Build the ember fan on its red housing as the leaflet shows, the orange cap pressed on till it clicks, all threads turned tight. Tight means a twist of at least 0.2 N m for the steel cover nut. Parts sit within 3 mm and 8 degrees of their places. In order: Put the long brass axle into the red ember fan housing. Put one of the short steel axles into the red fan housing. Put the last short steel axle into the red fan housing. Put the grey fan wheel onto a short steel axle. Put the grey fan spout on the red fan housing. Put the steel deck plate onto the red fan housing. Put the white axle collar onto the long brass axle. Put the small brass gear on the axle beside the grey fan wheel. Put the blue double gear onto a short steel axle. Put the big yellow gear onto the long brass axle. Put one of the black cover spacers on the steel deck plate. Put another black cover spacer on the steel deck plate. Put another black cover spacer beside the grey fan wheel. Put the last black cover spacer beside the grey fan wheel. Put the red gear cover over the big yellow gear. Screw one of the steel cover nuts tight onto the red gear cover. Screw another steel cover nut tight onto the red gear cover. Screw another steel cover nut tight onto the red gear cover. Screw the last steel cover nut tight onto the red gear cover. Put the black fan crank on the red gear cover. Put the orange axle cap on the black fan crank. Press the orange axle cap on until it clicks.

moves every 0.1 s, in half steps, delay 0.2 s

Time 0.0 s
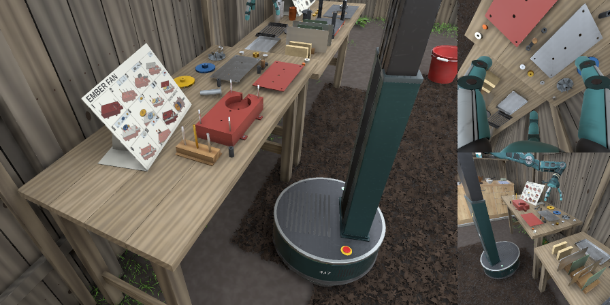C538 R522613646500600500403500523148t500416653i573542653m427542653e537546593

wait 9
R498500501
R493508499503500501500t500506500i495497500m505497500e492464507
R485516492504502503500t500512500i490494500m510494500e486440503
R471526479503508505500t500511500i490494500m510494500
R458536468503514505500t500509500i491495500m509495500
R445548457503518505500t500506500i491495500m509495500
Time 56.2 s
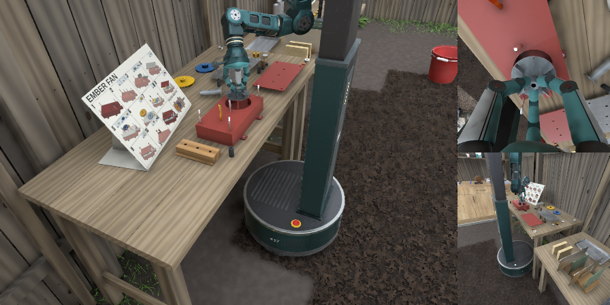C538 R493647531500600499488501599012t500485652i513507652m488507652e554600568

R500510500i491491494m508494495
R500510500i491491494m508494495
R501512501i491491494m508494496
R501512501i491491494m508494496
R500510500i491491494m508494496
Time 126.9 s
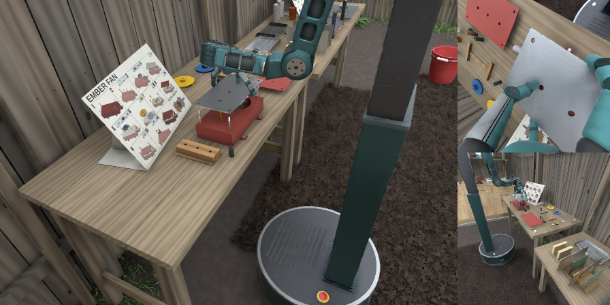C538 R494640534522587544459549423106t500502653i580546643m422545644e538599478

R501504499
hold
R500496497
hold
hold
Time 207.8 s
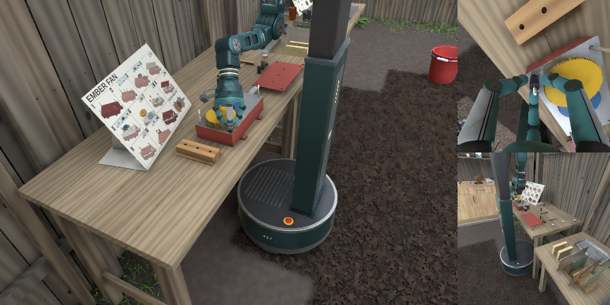C538 R485653484495600498497502600025t500480653i518510652m482510652e525599557

R500472500t500495499i504502500m496502500
R500452500
R494438511500502500500
R479438536500510500500
R465450562500520497500
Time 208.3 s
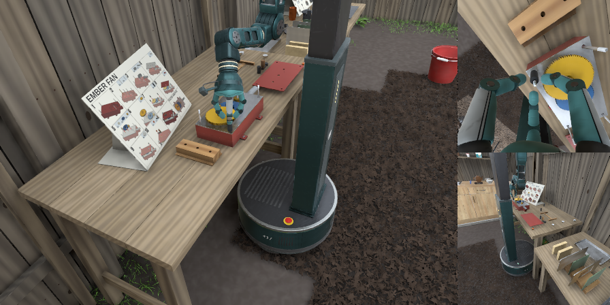C538 R485643485495600498498502600033t500475652i521512652m479512652e525599556

R456470582499526496500
R454488594499528496500
R455502599500530497500
R457508597501530499500
R458514596503530497500
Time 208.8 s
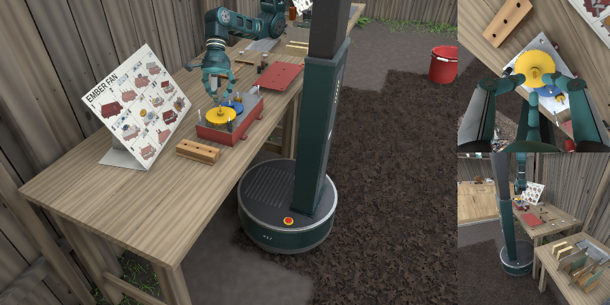C538 R474636506498600497520503598034t500475652i522513652m478513652e528600564

R457518597503530497500
R457522597501528499500
R457524597503528500500
R458524596503528500500
R458522596503528500500
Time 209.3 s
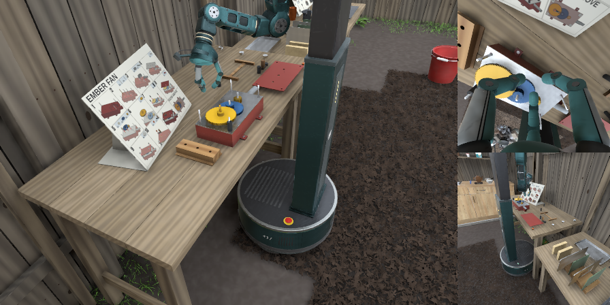C538 R463641532500600498546502589034t500475652i522513652m478513652e532600568

R459522597500528500500
R461520599500528500500
R461522599500530500500
R458522596501530501500
R451524591501532501500
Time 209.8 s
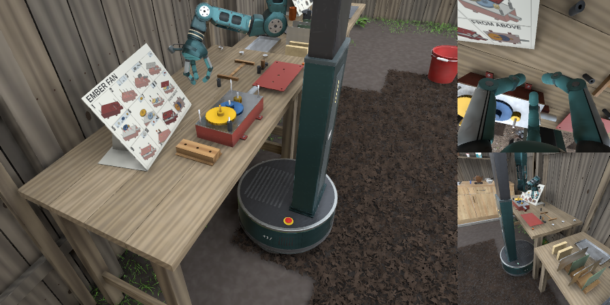C538 R452647558500600497568502574034t500475652i522513652m478513652e529600569

R441526584501532501500
R429530568501530499500
R423532549503526500500
R427528527503520500500
R440522509503516500500
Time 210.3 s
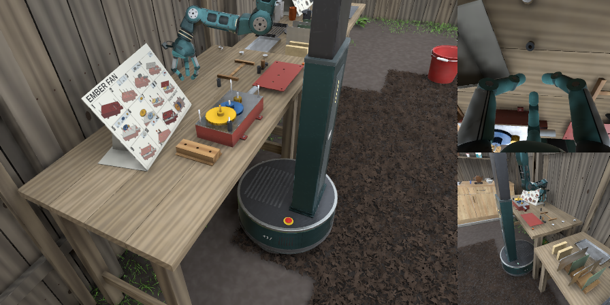C538 R436654578500600498585501553034t500475652i522513652m478513652e515598573

R459514500503510500500
R476508498503504500500
hold
hold
hold
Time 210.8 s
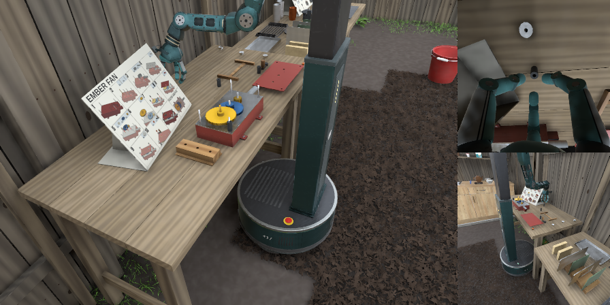C538 R426658579500600500589500546034t500475652i522513652m478513652e506596575

R501508501
R501520501500502500500
R501534501
R501540501
R501536501
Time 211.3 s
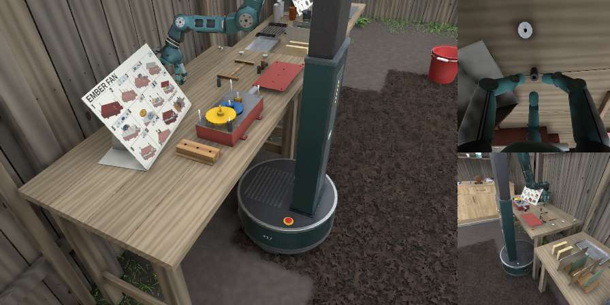C538 R426662579500600500589500545034t500475652i522513652m478513652e506596575

R500526500
R501514499
R501504499
hold
hold
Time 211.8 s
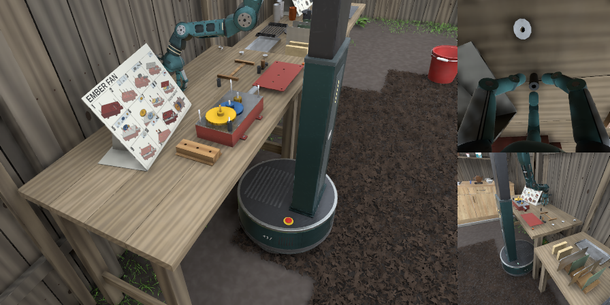C538 R427668579500600500589500545034t500475652i522513652m478513652e505595575

Rt500502500i498499500m502499500
Rt500504500i496498500m504498500
hold
Rt500504500i496498500m504498500
Rt500504500i496498500m504498500
Ri496498500m504498500
Rt500504500i496498500m504498500
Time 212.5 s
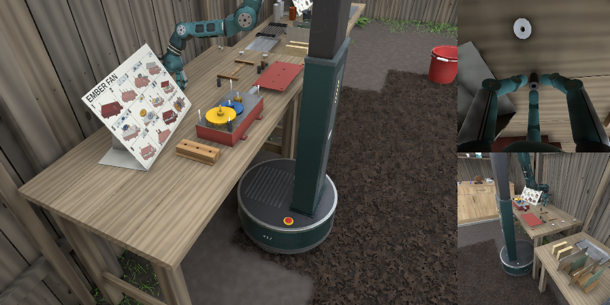C538 R427668579500600500589500545024t500480652i518510652m482510652e505595575

Rt500504500i496498500m504498500
Ri496498500m504498500
Rt500499500i499500500m501500500
Rt500502498i495497497m504498497
Rt500506497i491495495m508495495
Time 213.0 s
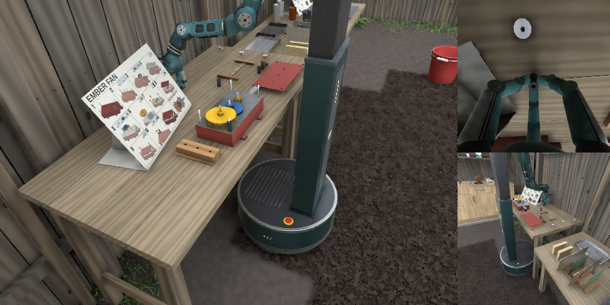C538 R427668579500600500589500545015t500484652i513508653m487508653e505595575

Rt500509496i489494494m511494494
Rt500508497m510494495
hold
hold
R500490500
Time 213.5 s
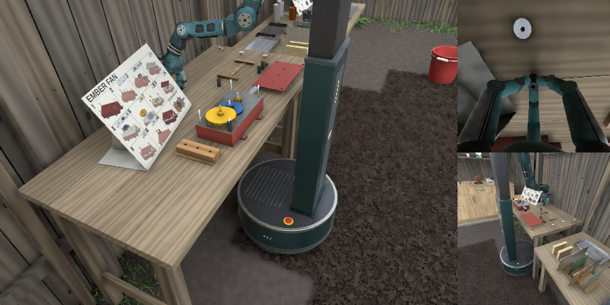C538 R427668579500600500589500545013t500485652i512507652m488507652e505595575

R500476500
R504456499500498500500
R513440496499494501500
R539434486499482501500
R562438473499472501500
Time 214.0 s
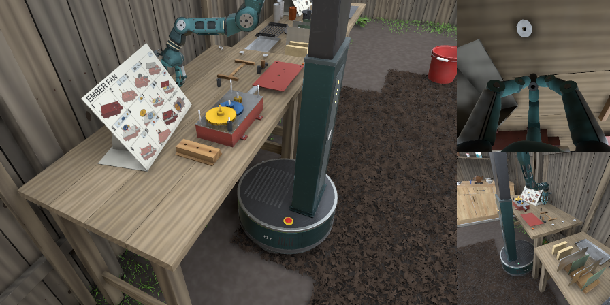C538 R428659579499600500588501547013t500485652i512507652m488507652e508596574

R567448452499466501500
R559456432499462501500
R543464414500462500500
R531468401500464497500
R523470395502464496500
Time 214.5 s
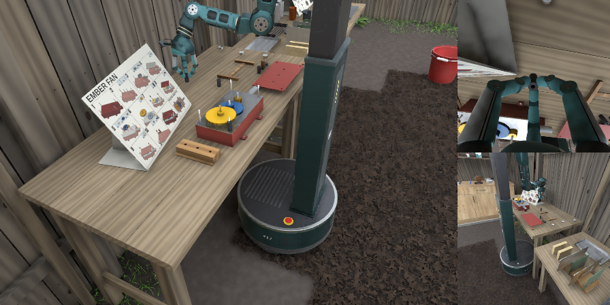C538 R442646565498600499570503571013t500485652i512507652m488507652e521599571

R521472393500464497500
R523472395499464499500
R527472396499464499500
R527472396499464499500
R525472395499466499500
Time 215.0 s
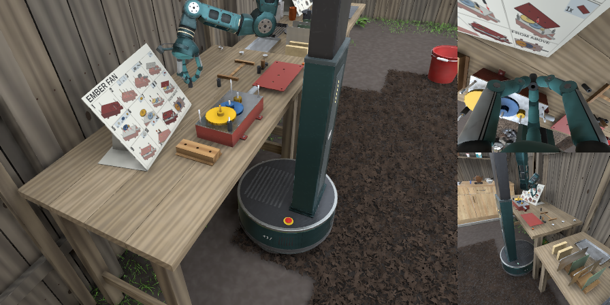C538 R449638537500600500544500590013t500485652i512507652m488507652e519599566

R527472393499466499500i491494495m509494495
R527472396499466501500
R525474401499464501500i491494495m509493495
R523482410499464499500i491494495m509493495
R518504431499472499500i491494495m509493495
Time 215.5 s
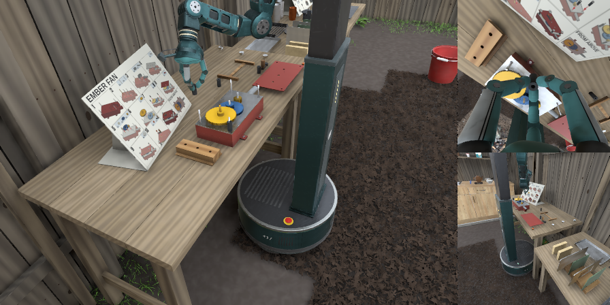C538 R456631509499600500513500599013t500485652i512507652m488507652e512597557

R512528454500482500500i491494495m509493495
R507536478500490500500i491494495m509493495
R503528494i491493495m508493495
R501516501i491493495m508493495
Ri491493495m508493495
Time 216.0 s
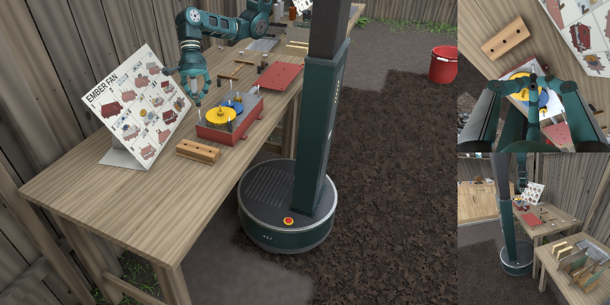C538 R459636498500600501497499600013t500485652i512507652m488507652e510595553

Ri491493495m508493495
Ri491493495m508493495
Ri491493495m508493495
R497504500i491493495m508493495
R494508500i491493495m508493495
R496510498i491493495m508493495
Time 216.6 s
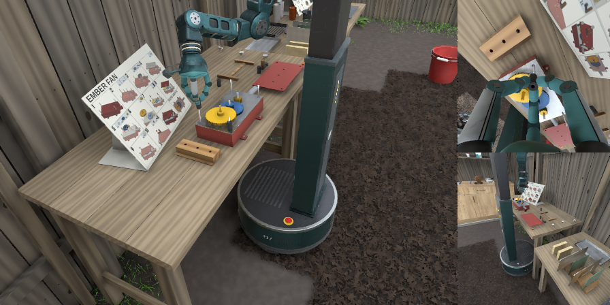C538 R459637498500600500497500600013t500485652i512507652m488507652e511596553

R499512499i491493494m508493495
R500512500i491493494m508493495
R501512501i491493495m508493495
R501512501i492493495m508493495
R500512500i492493495m508493495
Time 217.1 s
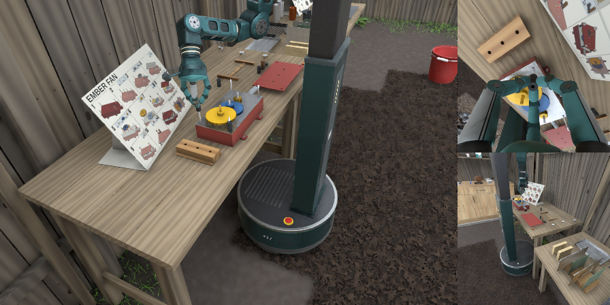C538 R458640498500600500497500600012t500485652i512507652m488507652e511596553

R499510499i492493495m508493495
R500510500i492493495m508493495
R500512500i492493495m508493495
R500512500i492493495m508493495
R500512500i492493495m508492495
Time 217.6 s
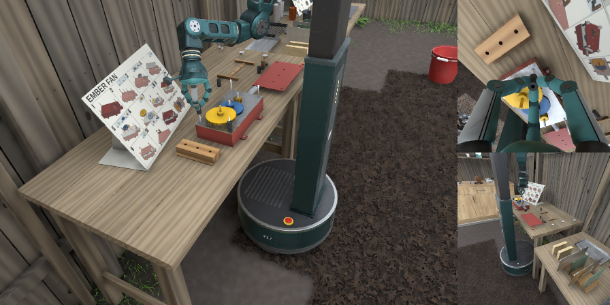C538 R458643498500600500497500600013t500485652i512507652m488507652e511596553

R500512500i492493495m508492495
R500512500i492493495m508492495
R499512499i492493495m508492495
R497512500i492493495m508492495
R497512500i492493495m508492495
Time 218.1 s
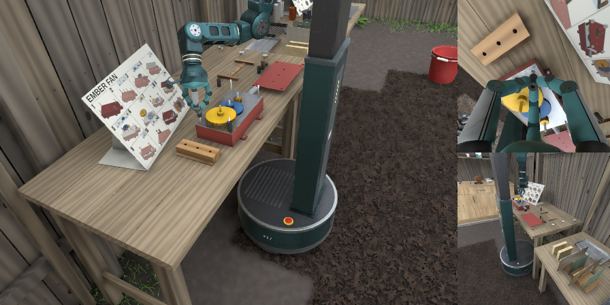C538 R458646498500600500497500600012t500485652i512507652m488507652e512596553

R499512499i492493495m508492495
R499512499i492493495m508492495
R499512499i492493495m508492495
R499512499i492493495m508492495
R499512499i492493495m508492495
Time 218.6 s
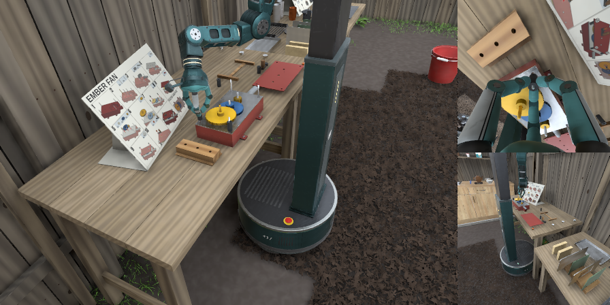C538 R458649498500600500497500600013t500485652i512507652m487507652e512596554

R499512499i492493495m508492495
R499512499i492493495m508492495
R499508499i492493495m508492495
Rt500508496i492493495m508492495
Ri492494495m508492495
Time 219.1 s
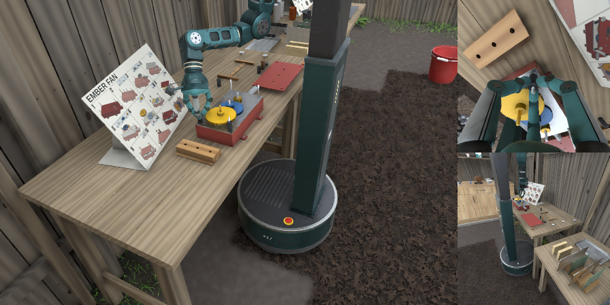C538 R458652498500600500497500600013t500485652i512507652m487507652e512596554

Ri492494495m508492495
Rt500507497i493494496m508492496
Rt500503499i497497498m504496498
Rt500499500i501500500m500500499
Rt500499500m499500500
Rt500498500i501501500m499501500
Rt500498500i502501500m499501500
Rm499501500
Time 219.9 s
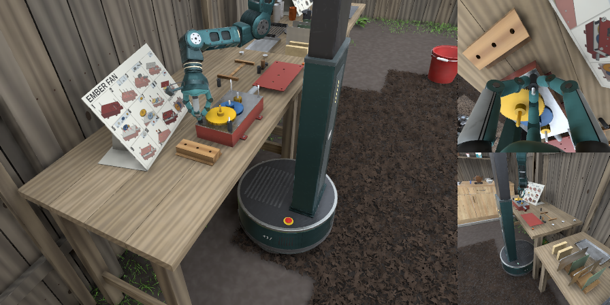C538 R458652498500600500497500600016t500484652i513508652m485509652e512596554

Rm499501499
hold
R501494501
R501484501t500499500i502501500m499500500
R500464500t500493500i507504500m495503501
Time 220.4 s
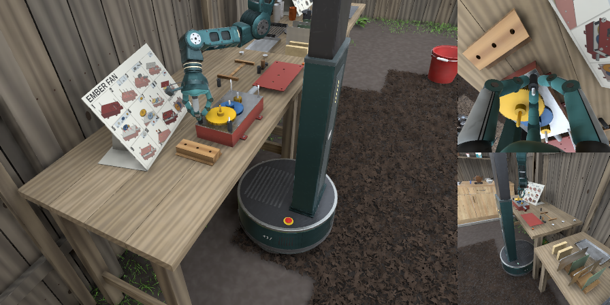C538 R458652498500600500497500600020t500482652i515509652m484509651e512596554

R499446501t500493501
R500442524500504500500
R505452555499510499500m498501500
R509478584499514499500
R512502598499516499500
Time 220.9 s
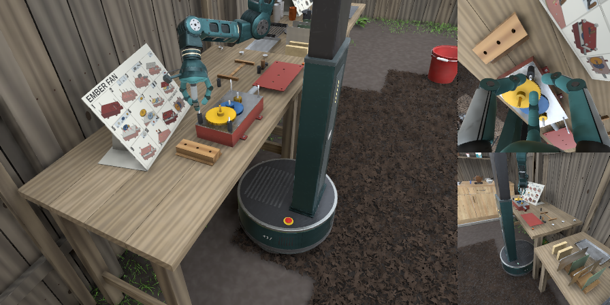C538 R458640504500600499500501600033t500475653i522513652m479512652e513597556

R513520605500516500500
R513524605500516500500
R513526602501516499500
R513526602501516499500
R511526604503516500500
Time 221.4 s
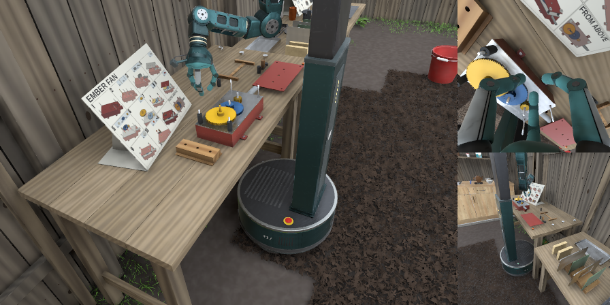C538 R462643531500600498515502599034t500475653i522513652m478512652e526600567

R514526604503514500500
R516524603503514500500
R516524603503516500500
R517524604503518500500
R517526604503518500500
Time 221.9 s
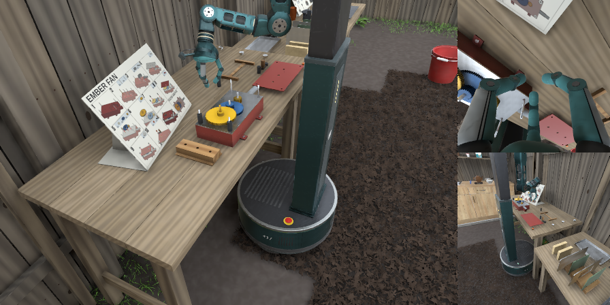C538 R466650558500600498529502596034t500475653i522513652m478512652e536600569

R517526601501516499500
R516524600501516499500
R513520591503514500500
R512516578503512500500
R509512557503508500500
